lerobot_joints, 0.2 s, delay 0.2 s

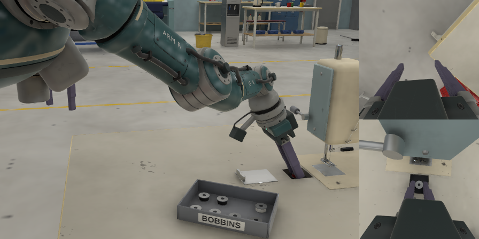R joints 48 16 -24 41 6 -67 54, 501 -332 9, 33 -33 -88, -71 -71 0, 20. L joints 61 47 -61 75 70 -91 23, 397 295 86, 0 0 -100, 0 -100 0, 80. Torso joints 533. Camera -304 -552 383, 80 52 -31, 55 -84 1
{"right_j1.pos": 47.6, "right_j2.pos": 16.1, "right_j3.pos": -24.3, "right_j4.pos": 41.3, "right_j5.pos": 6.0, "right_j6.pos": -66.9, "right_j7.pos": 53.8, "right_grip.pos": 25, "left_j1.pos": 61.3, "left_j2.pos": 47.0, "left_j3.pos": -61.4, "left_j4.pos": 75.0, "left_j5.pos": 69.8, "left_j6.pos": -91.3, "left_j7.pos": 22.9, "left_grip.pos": 100, "t1.pos": 533.1}

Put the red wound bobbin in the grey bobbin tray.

{"right_j1.pos": 35.7, "right_j2.pos": 22.1, "right_j3.pos": -21.9, "right_j4.pos": 76.5, "right_j5.pos": 7.1, "right_j6.pos": -89.3, "right_j7.pos": 57.0, "right_grip.pos": 19, "left_j1.pos": 61.3, "left_j2.pos": 47.1, "left_j3.pos": -61.4, "left_j4.pos": 75.1, "left_j5.pos": 69.9, "left_j6.pos": -91.3, "left_j7.pos": 22.9, "left_grip.pos": 100, "t1.pos": 533.1}
